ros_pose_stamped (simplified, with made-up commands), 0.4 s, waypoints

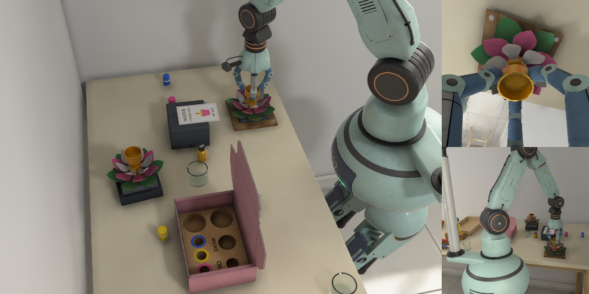R 246 -273 894, -1 1 -100, -22 -98 0, 37, tips 0 -26 146, 24 12 146, -23 13 146. Base. Camera 573 826 1830, -15 -68 -72, -98 20 1
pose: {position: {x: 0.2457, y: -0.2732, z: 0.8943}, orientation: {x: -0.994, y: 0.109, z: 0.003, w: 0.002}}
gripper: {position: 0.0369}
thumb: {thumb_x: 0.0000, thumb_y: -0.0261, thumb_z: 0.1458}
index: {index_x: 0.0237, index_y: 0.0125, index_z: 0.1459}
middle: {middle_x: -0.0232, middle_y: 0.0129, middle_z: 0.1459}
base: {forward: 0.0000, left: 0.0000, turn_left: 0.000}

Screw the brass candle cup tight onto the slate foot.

pose: {position: {x: 0.2453, y: -0.2742, z: 0.8944}, orientation: {x: -0.948, y: 0.318, z: 0.002, w: -0.002}}
gripper: {position: 0.0224}
thumb: {thumb_x: 0.0000, thumb_y: -0.0062, thumb_z: 0.1366}
index: {index_x: -0.0034, index_y: 0.0005, index_z: 0.1319}
middle: {middle_x: 0.0029, middle_y: -0.0006, middle_z: 0.1315}
base: {forward: 0.0000, left: -0.0001, turn_left: 0.000}
